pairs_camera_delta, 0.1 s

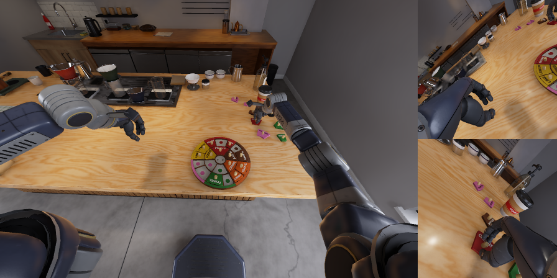R 286 -116 831, 0 65 76, 11 -76 64, 20, tips 15 29 124, 24 65 125, 6 64 126, -10 40 66, -21 39 60. L -259 -15 511, 0 65 76, -5 76 -65, 15, tips 15 -32 125, 24 -62 126, 6 -61 125, -9 -40 66, -21 -39 59. Base. Camera 1531, 0 -65 -76

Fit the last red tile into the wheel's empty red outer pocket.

R: position x=+0 y=+0 z=+0 grip=-1 thumb thumb_x=+0 thumb_y=+2 thumb_z=+0 index index_x=+0 index_y=-2 index_z=+0 middle middle_x=+0 middle_y=-3 middle_z=+0 little little_x=+0 little_y=+0 little_z=+0 | L: position x=+0 y=+0 z=+0 thumb thumb_x=+0 thumb_y=+0 thumb_z=+0 index index_x=+0 index_y=+0 index_z=+0 middle middle_x=+0 middle_y=+0 middle_z=+0 ring ring_x=+0 ring_y=+0 ring_z=+0 little little_x=+0 little_y=+0 little_z=+0 | base forward=+0 left=+0 turn_left=+0.0
